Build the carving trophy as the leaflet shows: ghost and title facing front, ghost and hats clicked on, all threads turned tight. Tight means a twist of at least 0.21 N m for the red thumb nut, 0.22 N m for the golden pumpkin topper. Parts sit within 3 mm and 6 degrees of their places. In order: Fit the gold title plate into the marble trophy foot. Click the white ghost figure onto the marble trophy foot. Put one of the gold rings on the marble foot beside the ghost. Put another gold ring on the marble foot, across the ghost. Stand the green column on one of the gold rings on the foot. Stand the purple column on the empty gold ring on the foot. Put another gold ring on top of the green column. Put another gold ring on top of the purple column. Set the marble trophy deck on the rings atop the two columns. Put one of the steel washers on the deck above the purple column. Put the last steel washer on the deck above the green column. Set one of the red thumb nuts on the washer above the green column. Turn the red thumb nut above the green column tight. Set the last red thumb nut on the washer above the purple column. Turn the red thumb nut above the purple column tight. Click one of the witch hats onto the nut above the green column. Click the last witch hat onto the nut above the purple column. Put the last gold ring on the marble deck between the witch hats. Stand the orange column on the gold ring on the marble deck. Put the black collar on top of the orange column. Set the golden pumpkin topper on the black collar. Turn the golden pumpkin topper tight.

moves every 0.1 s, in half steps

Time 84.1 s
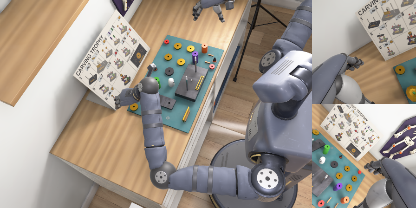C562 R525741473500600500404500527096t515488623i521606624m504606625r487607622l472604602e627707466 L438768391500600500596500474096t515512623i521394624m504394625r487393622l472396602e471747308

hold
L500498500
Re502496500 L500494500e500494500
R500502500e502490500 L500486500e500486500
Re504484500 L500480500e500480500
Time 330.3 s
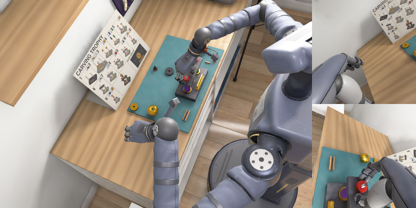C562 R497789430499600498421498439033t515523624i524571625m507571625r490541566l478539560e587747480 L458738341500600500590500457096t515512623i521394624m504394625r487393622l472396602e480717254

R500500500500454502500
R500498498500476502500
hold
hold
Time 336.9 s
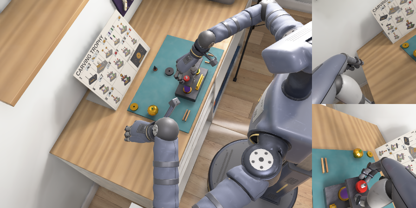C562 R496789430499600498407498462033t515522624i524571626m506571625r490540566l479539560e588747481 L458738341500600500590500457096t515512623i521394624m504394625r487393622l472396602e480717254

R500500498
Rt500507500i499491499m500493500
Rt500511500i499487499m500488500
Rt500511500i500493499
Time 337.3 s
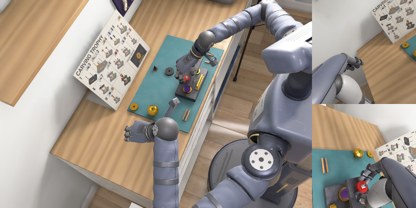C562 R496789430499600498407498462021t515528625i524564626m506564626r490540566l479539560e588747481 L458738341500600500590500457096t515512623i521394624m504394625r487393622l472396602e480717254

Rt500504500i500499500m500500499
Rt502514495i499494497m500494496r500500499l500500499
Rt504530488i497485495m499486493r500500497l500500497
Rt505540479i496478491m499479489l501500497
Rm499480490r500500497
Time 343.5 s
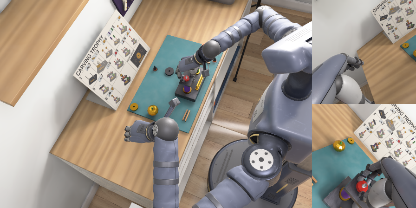C562 R496789430499600498401499517015t507532623i525562625m504563625r491540558l479540553e584754477 L458738341500600500590500457096t515512623i521394624m504394625r487393622l472396602e480717254

R500498502500538500500t516539479m501480490l500501498
R498498500500522500500t516538480i495479491m502484492r499501499
Rt517537481
hold
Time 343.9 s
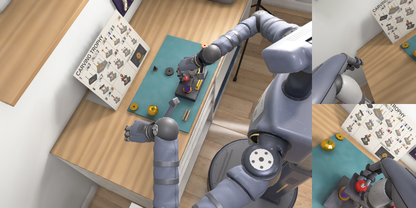C562 R496790431498600498406499535013t507533623i525563625m506560624r490541556l478541551e582757475 L458738341500600500590500457096t515512623i521394624m504394625r487393622l472396602e480717254

Rt518536482i495479491m500486493r500502499l500501500
R500498496500490498500t518535483i495480491m499487494
R500498496500472500500
R498498496500458500500t517534483i495479491m499488494
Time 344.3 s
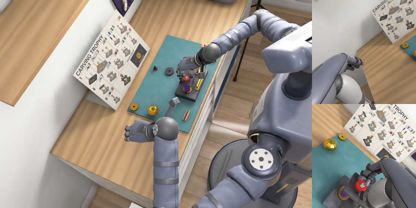C562 R497790431499600498404499526014t510533623i525564625m506560624r490543556l478542551e583755476 L458738341500600500590500457096t515512623i521394624m504394625r487393622l472396602e480717254

R498498496502452500500t517536482i496478491m500488494
R498498494500460502500t509521493i498487496m500493497
R499498492500478502500t498503499i500498499m500501500
Rt495499500i499501500m500503501
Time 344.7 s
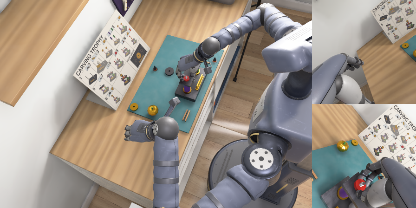C562 R496790431499600498400499501016t515531624i525565625m505559623r490543556l478542551e587751479 L458738341500600500590500457096t515512623i521394624m504394625r487393622l472396602e480717254

Rt495498499i499502500m500504500
R501498492498498500500t497498499i500503500m500505500
Rt500493499i500506500m500508500r500499502l500499501
Rt503492501i500504500m501509501r500498504l500498503
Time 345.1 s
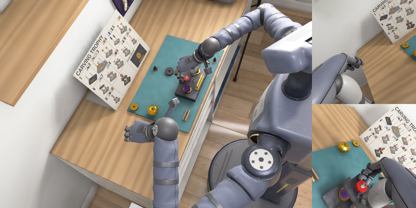C562 R496789430499600498400499500025t510527623i525569625m505565624r490543556l478542551e586751479 L458738341500600500590500457096t515512623i521394624m504394625r487393622l472396602e480717254

Rt504494501i499502500r500499503l501498506
R500500500t503498501m501502501r500499506l501499503
hold
Rt501501500r500500504l500500502
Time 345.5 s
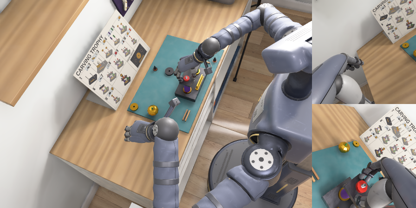C562 R496789430499600498400499500035t514522624i524571625m506571625r490541562l479540556e586751479 L458738341500600500590500457096t515512623i521394624m504394625r487393622l472396602e480717254

Rt501501500r500500502
Rr500500502
Rl500500502
Rr500500502
R500500500500488500500r500499501
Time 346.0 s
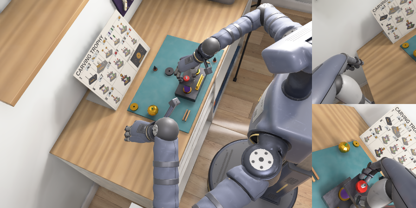C562 R496789430499600498400499499033t515523624i524571625m506571625r490541566l478540559e586751479 L458738341500600500590500457096t515512623i521394624m504394625r487393622l472396602e480717254

R500500500500464500500l501499501
R502500500502444500500
R500500502502438502500
R500500502500450502500
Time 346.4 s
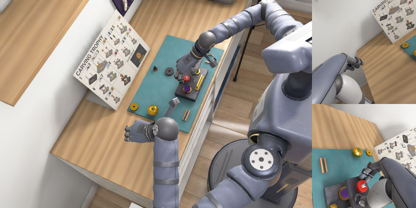C562 R496789430499600499408498461033t515523624i524571625m507571625r490540566l479539560e588746481 L458738341500600500590500457096t515512623i521394624m504394625r487393622l472396602e480717254

R500498500500474500500
R500498500500492500500
hold
hold
R502502498
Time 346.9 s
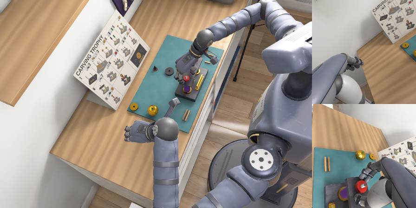C562 R496789430499600498411498455033t515523624i524571625m506571625r490540566l479539560e588745481 L458738341500600500590500457096t515512623i521394624m504394625r487393622l472396602e480717254

R502502498500502500500
R500500500500514500500
R500498500500524500500
R500498500500518500500
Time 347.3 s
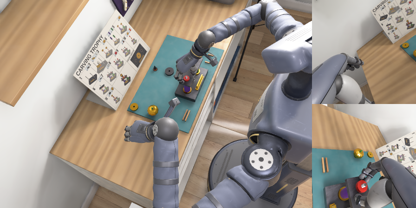C562 R496789430499600498407498463033t515523624i524571625m506571625r490540566l479539560e588746481 L458738341500600500590500457096t515512623i521394624m504394625r487393622l472396602e480717254

hold
hold
hold
R500502500
Rt500504500i500496500m500496500
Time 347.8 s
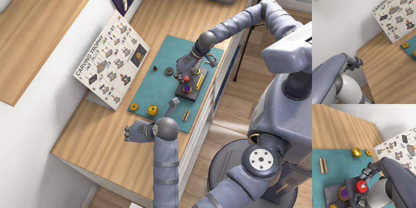C562 R496789430499600498406498466033t515523624i524571625m506571625r490540566l479539560e588746481 L458738341500600500590500457096t515512623i521394624m504394625r487393622l472396602e480717254

Rt500511500i500488500m500488500
Rt500511500i500488500m500488500
Rt501503499i500498499m500499499
Rt502515495i498494497m499495496r500501498l500500498
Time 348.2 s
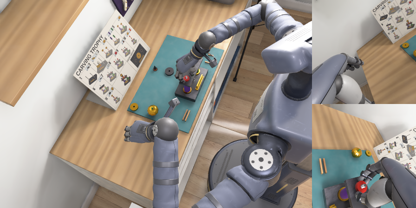C562 R496789430499600498406498466022t515528625i524565626m507565626r490540566l479539560e588746481 L458738341500600500590500457096t515512623i521394624m504394625r487393622l472396602e480717254

Rt504531486i497487494m499487492r500500497
Rt505539480i497480492m499481490r500500497l501500497
Rt504534484i497482493m499484492r500500497
Rt503528488i497483494m500485494r500500497l501501497
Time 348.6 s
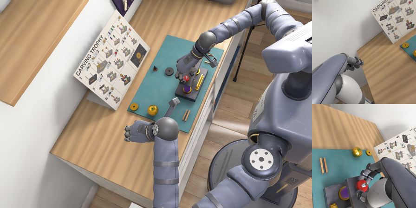C562 R497790430499600498406498466017t515532623i524564625m505564624r490540562l479539556e588746481 L458738341500600500590500457096t515512623i521394624m504394625r487393622l472396602e480717254

R498498498t503526490i497484495m500486495r500500497
Rr500500497l500500498
Rt503527489r500500497l500500498
Rt504530487i497484494m499485493l500500498
R500498498r500501498l500501498
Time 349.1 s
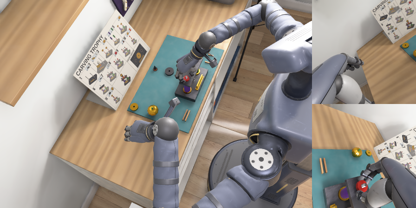C562 R496789430499600498406498466018t515531624i524564625m506564625r491540558l479540553e588746481 L458738341500600500590500457096t515512623i521394624m504394625r487393622l472396602e480717254

hold
R498498498m500486494r499501499l500501499
hold
Rt504532486i497483494m500485493r499501499l500501499
Rt505535483i497481493m500483492
R498498498500510500500t505539480i497479492m500481491r500501499
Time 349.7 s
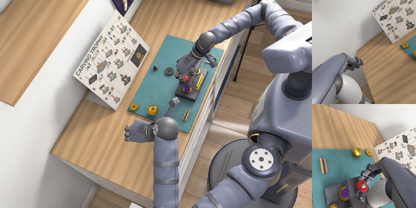C562 R496790430499600498406498467017t514531624i524563625m505563625r490542557l478541551e588747481 L458738341500600500590500457096t515512623i521394624m504394625r487393622l472396602e480717254

R498498498498530500500r500502499
R498496498498532500500
R498496498500518500500t507539480i495481492
hold
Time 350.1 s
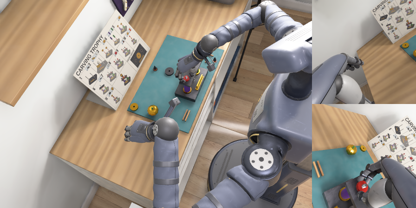C562 R496789430499600498402499482017t511531623i524562625m506564625r490543556l478542551e588749480 L458738341500600500590500457096t515512623i521394624m504394625r487393622l472396602e480717254

hold
Rt511540479
R500498502500510500500e496496502
R500498502500524500500
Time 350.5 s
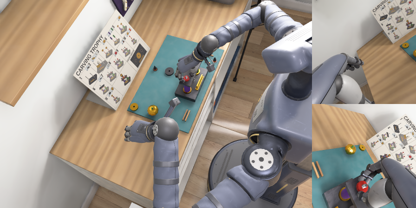C562 R496789430499600498401499487017t511531623i523563625m506564625r490543556l478542551e587748480 L458738341500600500590500457096t515512623i521394624m504394625r487393622l472396602e480717254

R500496500500526500500
hold
R498498500500504500500t513539480
hold
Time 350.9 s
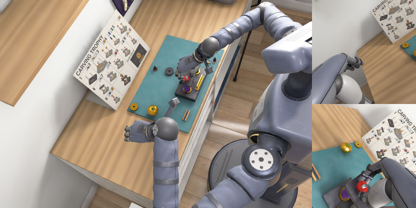C562 R496789430499600498400499496017t509531623i523563625m507564625r490543556l478542551e586750479 L458738341500600500590500457096t515512623i521394624m504394625r487393622l472396602e480717254

Rt514539479
R500498500500508500500
R500498500500522500500
R500498500500524500500t515539479
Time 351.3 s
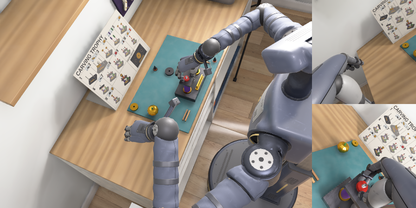C562 R496789430498600498400499505017t509532623i523563625m507564625r490543556l478542551e586751479 L458738341500600500590500457096t515512623i521394624m504394625r487393622l472396602e480717254

hold
hold
hold
R500498500500516498500t517539479i497480491m498480490
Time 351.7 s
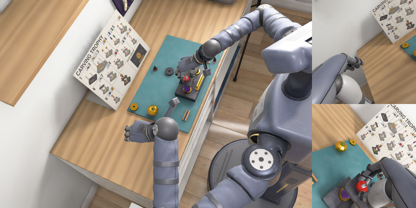C562 R496789430498600498400499509016t509532623i523563625m507564625r490543556l478542551e585752478 L458738341500600500590500457096t515512623i521394624m504394625r487393622l472396602e480717254

R500498500500528498500
R500498498500520500500
R500496498500508500500
Rt518540479i497479492m502483492
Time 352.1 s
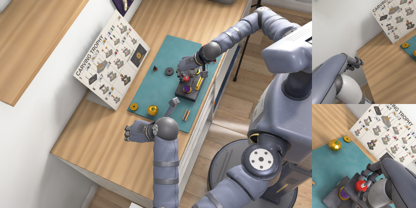C562 R497789431499600498402499520014t510532623i524564625m503559623r490543556l478542551e584754477 L458738341500600500590500457096t515512623i521394624m504394625r487393622l472396602e480717254

Ri496477491m502487494
R498496494500504500500
R499498492500514500500
R499498492500524498500
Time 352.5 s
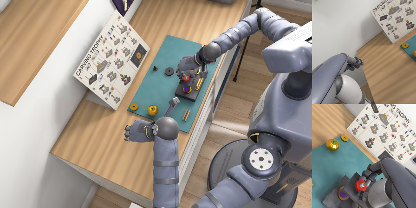C562 R497790431498600499404499527014t511533623i520565625m505558623r490543556l478542551e583755476 L458738341500600500590500457096t515512623i521394624m504394625r487393622l472396602e480717254

R498498494500518498500
R497496490498506500500t515538479i501475490m500492496
hold
hold
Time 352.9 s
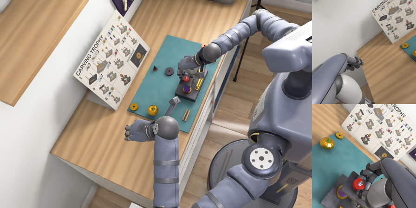C562 R497790432499600499406500533009t515534623i526565626m505550619r490543556l479542551e582756476 L458738342500600500590500457096t515512623i521394624m504394625r487393622l472396602e480717254

Rt512535481i494474489m501502501
R495496482498492502500t512531484i494478491m500500499
R495496484498474502500t512530485
R493496487500458500500t512531484m500498498
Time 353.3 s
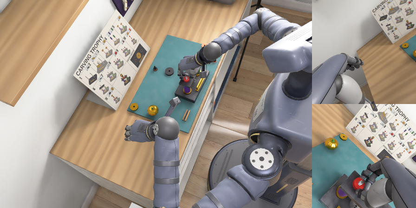C562 R497790432499600499403499523009t518533623i523566626m505549618r490543556l478542551e583755476 L458738341500600500590500457096t515512623i521394624m504394625r487393622l472396602e480717254

R493496487500450500500i498477491m500499500
R495496486498456502500t504520492i498486495 L498502496500498500500
R495496484498474502500t498504499i500498499m500501500
Rt496499500i501501500m500502500
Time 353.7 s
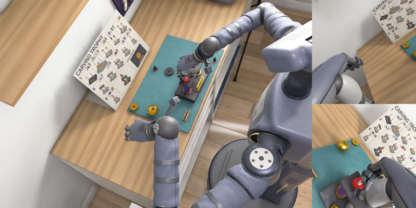C562 R496789432499600499400499500012t520531624i522567625m505549618r490543556l478542551e586750479 L458738341500600500591500458096t515512623i521394624m504394625r487393622l472396602e479717254

Rt496499499i501502500m500504500
Rt499499499i500503500m500505501
Rt499496500i500506500m500511504r500499501l500499501
R501500490498498500500t499493501m501519507r500500503l501497503
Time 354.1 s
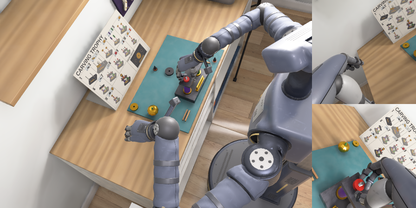C562 R496789431499600499400499499020t517527623i523572626m505553618r490543556l478541551e586751479 L458738341500600500591500458096t515512623i521394624m504394625r487393622l472396602e480717254

Rt498494501i501501500m501524509r500499504l500498505
Ri501498500m502524508r500498507
Rt499500500m501510503
Rt499500500m500499500r500500503l501500502
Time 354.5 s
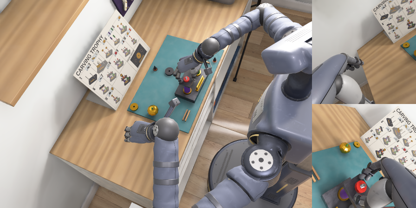C562 R496789430499600498400499498037t516522624i524571626m507577627r490540563l478539556e586751479 L458738341500600500591500458096t515512623i521394624m504394625r487393622l472396602e480717254

Rm500494499r500500502
Rm500495499r500500502l501500502
R500500500l500500502
hold
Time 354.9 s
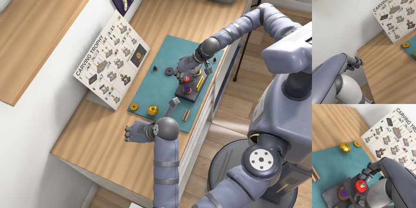C562 R496789430499600498400499498034t515522624i524571626m507571625r490541565l479539558e586751479 L458738341500600500591500458096t515512623i521394624m504394625r487393622l472396602e480717254

Rl500500502
hold
R502500502
hold
hold
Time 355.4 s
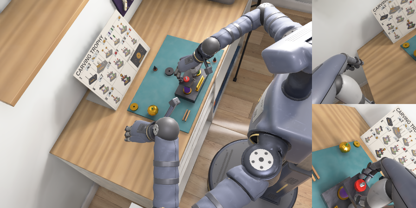C562 R496789430499600498400499498034t515522624i524571626m507571625r490541566l479539560e586751479 L458738341500600500591500458096t515512623i521394624m504394625r487393622l472396602e479717254

R498474502t500502500i500499500m500498500
R491450509t500505499i500497499m500497499l500500499e485474511
R469442532t500502500i500499500m500498500l501500500
R446454554t500506499i500496499m500497499l500500499
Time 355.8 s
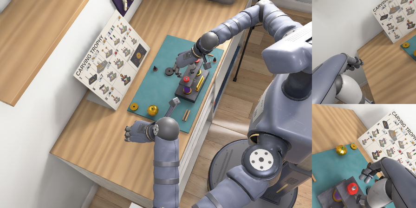C562 R494781433499600498400499498028t515525624i524569625m506569625r490541566l479539559e584746481 L458738341500600500591500458096t515512623i521394624m504394625r487393622l472396602e479717254

R429478567500498498500t500499500i500501500m500501500l501500500
R424504572i500501500m500501500
R424522574t500497501
R428534573
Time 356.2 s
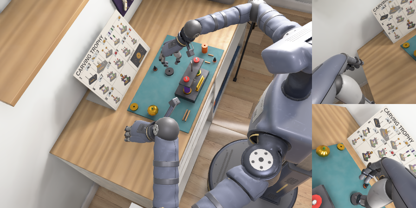C562 R478780448500600498400500497029t515525624i524569625m507569625r490541566l479539559e576745480 L458738341500600500591500458096t515512623i521394624m504394625r487393622l472396602e479717254

R431544569502500502500
R433554565
R437564561502500500500
R441574558
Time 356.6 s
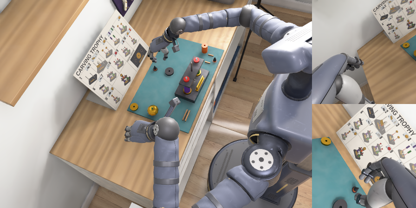C562 R464791462500600498400500497030t515524625i524569625m507569625r490541566l479539559e566748476 L458738341500600500591500458096t515512623i521394624m504394625r487393622l472396602e479717254

R452582546502498500500
R463584535
R478570520
R491552509
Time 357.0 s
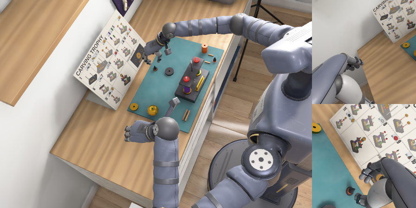C562 R455807470501600499400501496030t515524625i524569625m506569625r490541566l479539559e558753469 L458738341500600500591500458096t515512623i521394624m504394625r487393622l472396602e479717254

R500528502
R502510500
hold
hold
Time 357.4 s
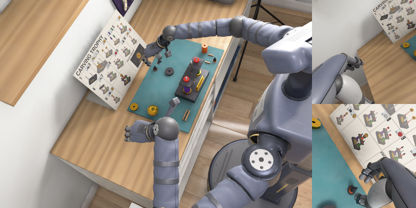C562 R455811471500600499400500496030t515524625i524569625m507569625r490541566l479539559e558754468 L458738341500600500591500458096t515512623i521394624m504394625r487393622l472396602e479717254

R500522500502500500500
R500544500e497510490
R500550498e495512488
R500540500t500505500i500497500m500496500e495510490
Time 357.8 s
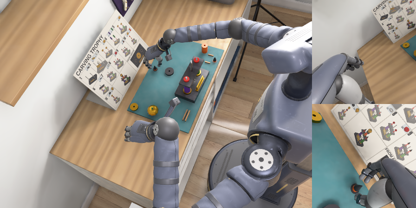C562 R455818471500600500400500496030t515524625i524569625m506569625r490541566l479539559e557756466 L458738341500600500591500458096t515512623i521394624m504394625r487393622l472396602e479717254

R502528500t500512500i500489500m500489500
R500514500i500489500m500488500
Rt500505500i500495500m500495500
R500502500
